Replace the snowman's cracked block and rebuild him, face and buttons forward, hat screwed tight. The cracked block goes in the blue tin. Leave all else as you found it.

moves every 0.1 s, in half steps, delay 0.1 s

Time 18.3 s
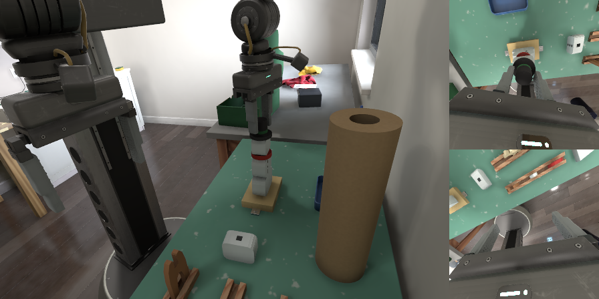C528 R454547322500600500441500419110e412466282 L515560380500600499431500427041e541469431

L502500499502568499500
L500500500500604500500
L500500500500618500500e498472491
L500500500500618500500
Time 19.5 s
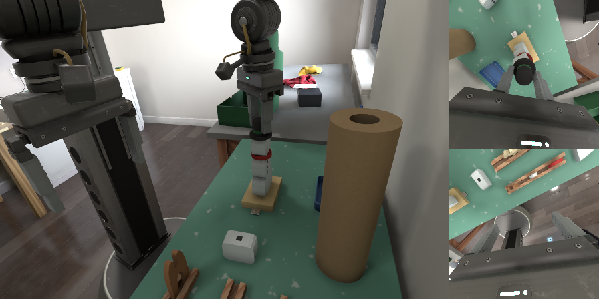C528 R454547322500600500441500419110e412466282 L515560380500600500470500595041e538456425

L500500500500616500500
L501500502500616500500
L501498502500618500500e495484494
L498500501500618500500e499496498
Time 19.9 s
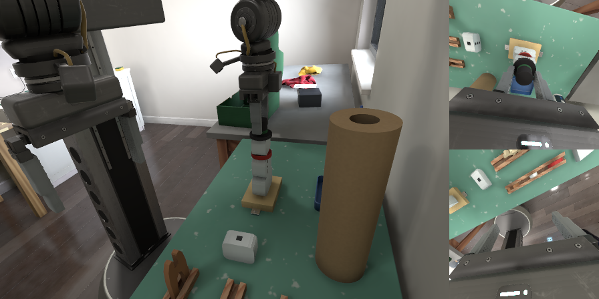C528 R454547322500600500441500419110e412466282 L515560380500600500550500586041e537451423

L498500501500618500500e500500500
L500500500500618500500e500500500
L502498499500618500500e499496498
L500500500500618500500e500498500
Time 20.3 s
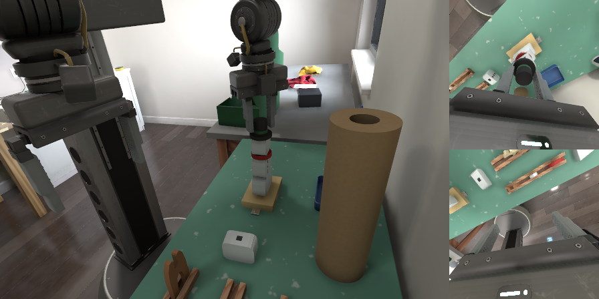C528 R454547322500600500441500419110e412466282 L515560381500600500598500521041e536450422

L500500500500618500500e500500500
L500498500500618500500e501502502
L500500500500618500500e500502500
L498500501500618500500e500498500
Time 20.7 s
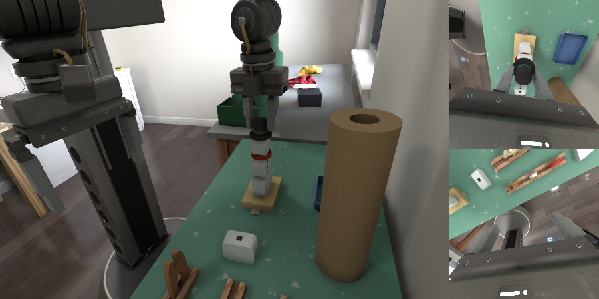C528 R454547322500600500441500419110e412466282 L515560380500600500581500442041e536450422

L500500500500618500500e500498500
L500500500500594500500
L500500500500548500500
hold
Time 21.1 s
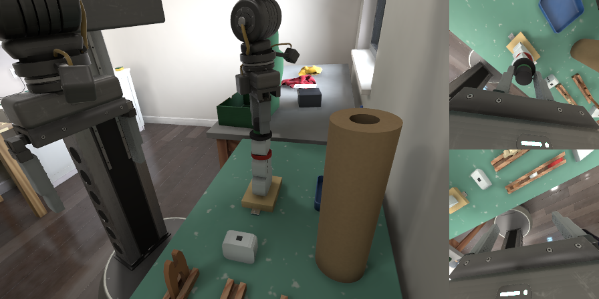C528 R454547322500600500441500419110e412466282 L515560380500600500517500401041e536450422

hold
L500500500500500500460
hold
hold
hold
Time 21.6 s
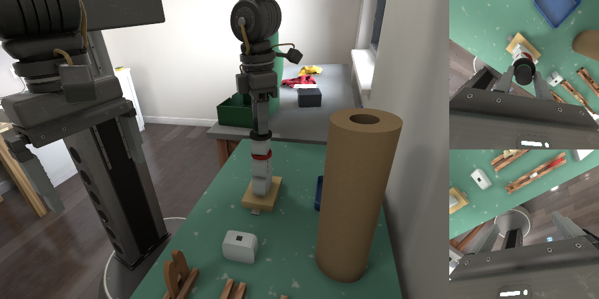C528 R454547322500600500441500419110e412466282 L515560380500600500510500401040e536449422

hold
hold
L500498500500474500500
L500498500500430500500
